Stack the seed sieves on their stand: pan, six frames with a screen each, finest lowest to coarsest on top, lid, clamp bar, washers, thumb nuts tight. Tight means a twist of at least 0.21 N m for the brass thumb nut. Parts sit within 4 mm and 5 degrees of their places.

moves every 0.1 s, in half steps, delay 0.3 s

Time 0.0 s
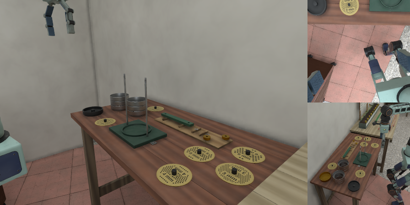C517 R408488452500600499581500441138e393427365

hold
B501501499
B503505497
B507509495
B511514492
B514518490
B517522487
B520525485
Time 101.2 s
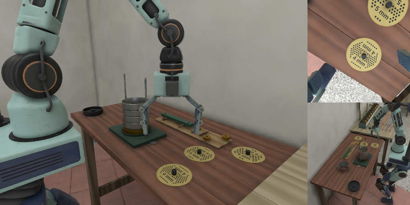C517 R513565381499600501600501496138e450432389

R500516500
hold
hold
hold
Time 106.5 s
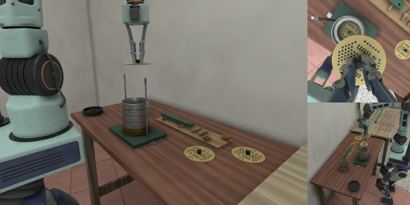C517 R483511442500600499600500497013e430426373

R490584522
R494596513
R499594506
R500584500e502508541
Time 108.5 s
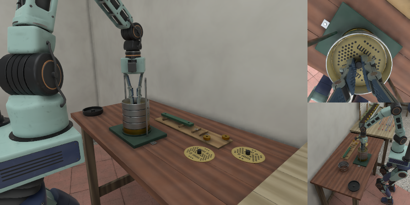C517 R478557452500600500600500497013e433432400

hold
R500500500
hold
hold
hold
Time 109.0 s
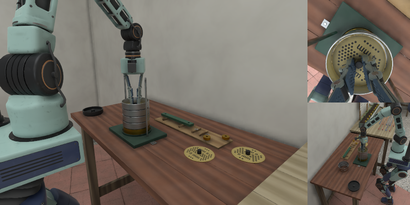C517 R478557451500600500600500497020e433432400

R500498500
R500488500
R500472500
R500446500
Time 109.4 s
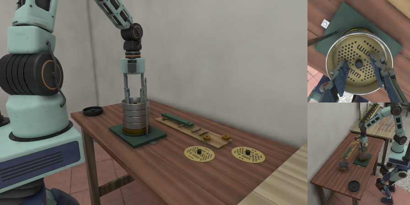C517 R478557452500600500600500497045e433432400

R500422500
R500406500
R500398504
R500404514
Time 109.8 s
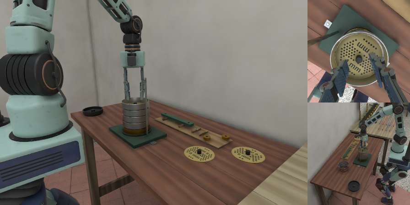C517 R478548452500600500600500497045e432430396

R498414523
R496436535
R497456549
R497480563
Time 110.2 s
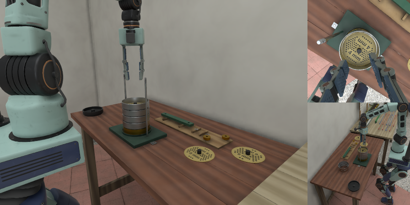C517 R478527454500600500600500497045e430427386

R495500576
R494520584e499526578
R495534590
R496546592
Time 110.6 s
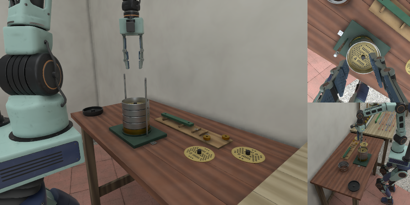C517 R477518465500600500600500497045e431429391

R497556589
R495566586
R497570582
R497572578
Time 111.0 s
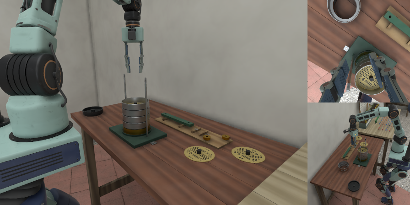C517 R476527485500600499600500497044e431436410

R498574577
R497576578
R496576573
R497578556
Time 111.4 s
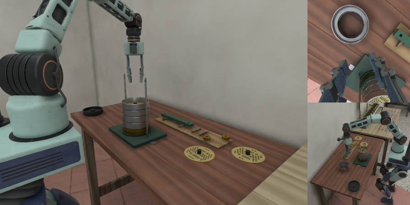C517 R475542503500600499600500497045e434447427

R500576538e502548537
R501558521
R500536507
R502514499
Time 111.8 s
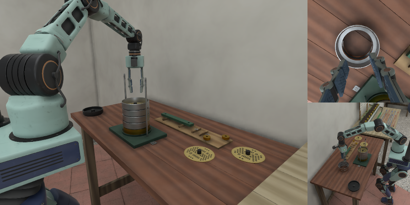C517 R473560516500600498600500497045e436462441

R502504499
hold
hold
R500506500500500500540
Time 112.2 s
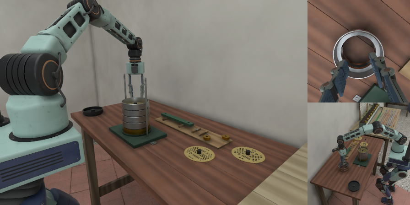C517 R474566518500600499600500497045e436467444

R500512500500500500540
R500516500500500500540
R500516500502500499540
R499516498500500500540
R497516499500500500540
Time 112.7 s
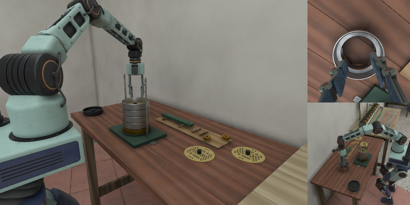C517 R474568518500600500600500497051e436467444

R500516500500500500540
R500516500500500500533
R500518500
R498518501
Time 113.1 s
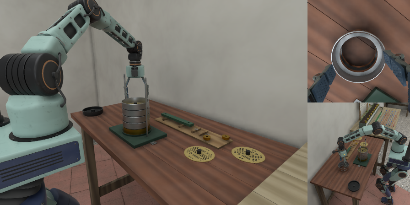C517 R473571518500600500600500497105e436468445

R498516501
R500516500
R500522500
R500526500
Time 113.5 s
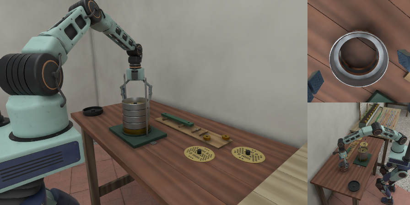C517 R473575518500600500600500497138e437470446

R500526500
R500520500
R500510500
hold
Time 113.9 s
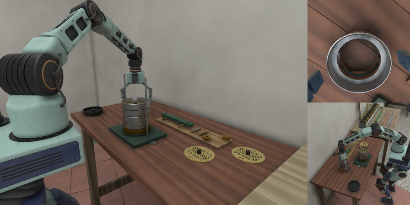C517 R473580518500600500600500497138e437472447

R500500500
hold
R500500500500500500460
R500500500500500500460
R500500500500500500460
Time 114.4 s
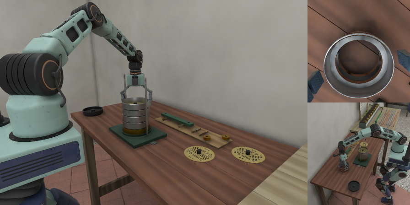C517 R473583518500600500600500497138e437473448

R500500500500500500460
R500500500500500500460
R500500500500500500490
R500498500500500500490
